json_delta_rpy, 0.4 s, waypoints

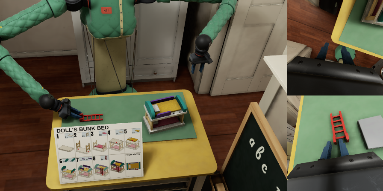R 646 -315 25, 10 76 -64, 99 -13 0, 25. L 632 416 231, 0 0 -100, 0 -100 0, 42. Base. Camera 1832 -282 1360, -67 21 -71, 26 97 4

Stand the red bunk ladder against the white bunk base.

{"right": {"position": {"x": 0.5, "y": -0.1, "z": -0.1}, "rotation": {"roll": -0.7, "pitch": -0.3, "yaw": 0.0}, "grip": 0.00}, "left": {"position": {"x": 0.0, "y": -0.6, "z": 0.2}, "rotation": {"roll": -0.9, "pitch": 0.1, "yaw": -0.1}}, "base": {"forward": -0.1, "left": -0.3, "turn_left": 0.0}}
